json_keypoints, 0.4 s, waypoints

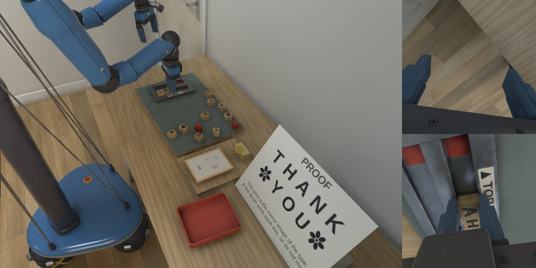R 506 -145 49, -4 4 -100, -29 -96 -3, 27. L 612 143 159, 9 -4 -100, -93 -35 -7, 94. Camera -132 -1030 817, 49 52 -70, 73 -68 0
{"right": {"points": [511.4, -150.7, 168.8, 513.0, -123.2, 49.6, 499.3, -167.8, 48.3]}, "left": {"points": [601.6, 148.1, 278.6, 559.1, 122.9, 155.3, 665.4, 163.3, 163.1]}}

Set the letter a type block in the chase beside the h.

{"right": {"points": [510.4, -147.0, 166.7, 507.4, -135.0, 47.0, 501.5, -154.1, 46.9]}, "left": {"points": [601.4, 147.6, 278.8, 559.0, 122.4, 155.5, 665.3, 162.9, 163.3]}}
